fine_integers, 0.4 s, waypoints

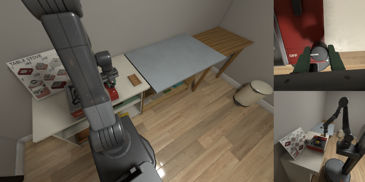R 414 -133 128, 0 0 -100, 3 -100 0, 33. Base. Camera -106 -37 732, 51 -29 -81, -50 -86 0
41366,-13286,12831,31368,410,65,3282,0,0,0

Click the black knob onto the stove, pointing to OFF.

38349,-9473,11753,31425,11,123,28,1,21,1
